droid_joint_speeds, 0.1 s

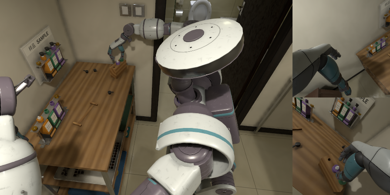R joints 136 92 -117 91 102 -49 -21, 629 -683 973, -1 0 -100, 97 26 0, 45, tips 21 26 153, 33 91 155, 9 91 154. L joints 100 57 -30 121 73 -113 46, 608 307 1306, 0 0 -100, -100 0 0, 119, tips 22 14 152, 30 -130 154, 6 -130 154. Torso joints 453. Base. Camera 157 497 1761, 14 -70 -70, -98 -20 1

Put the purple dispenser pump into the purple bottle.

[-0.16, -0.01, -0.06, 0.02, -0.02, 0.27, -0.08, 0.63, 0.000, 0.000, 0.000, 0.000, 0.000, 0.000, 0.000, 0.000, 0.000, 0.00, 0.00, 0.00, 0.00, 0.00, 0.00, 0.00, 0.00, 0.000, 0.000, 0.000, 0.000, 0.000, 0.000, 0.000, 0.000, 0.000, 0.000, 0.000, 0.000, 0.00]
